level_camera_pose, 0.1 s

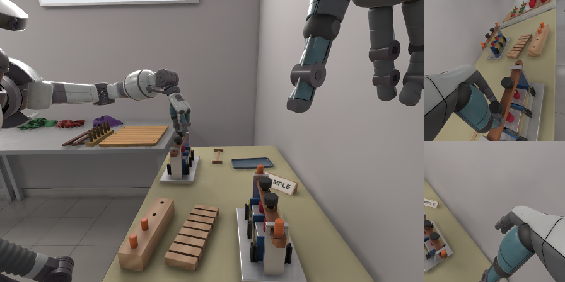R 152 31 247, 0 100 0, 93 0 37, 119, tips 21 -14 152, 30 130 154, 6 130 155. L -143 284 977, 1 100 1, -67 0 74, 15, tips 22 -33 153, 23 -81 155, 9 -56 79. Base. Camera 461, -1 32 95, 100 2 0
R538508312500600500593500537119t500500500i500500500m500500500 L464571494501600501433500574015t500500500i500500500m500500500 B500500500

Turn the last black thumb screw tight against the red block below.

L464571494500600500469500595000t501487496i502513497m500501501
